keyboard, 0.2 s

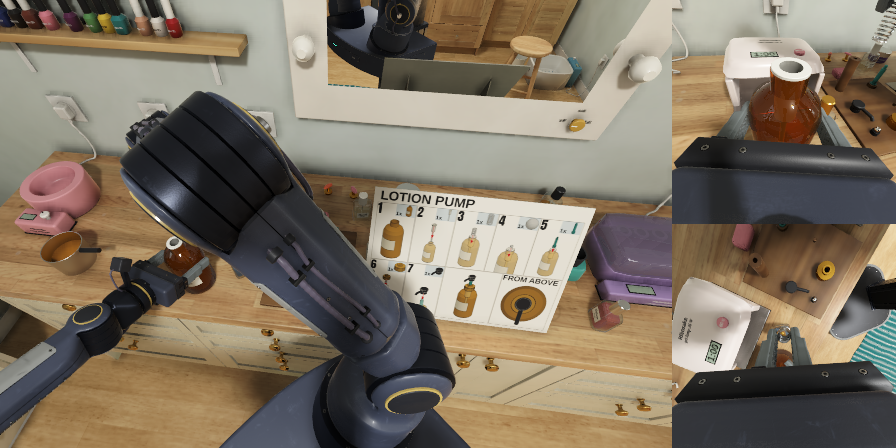R -210 535 419, 23 97 10, 39 0 -92, 17. L -336 646 397, 37 33 87, 92 0 -39, 78. Base. Head -42 53. Camera 749, 0 80 60, 100 0 0

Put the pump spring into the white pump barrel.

R> a45 r8 s8 q7 x8 L> x6
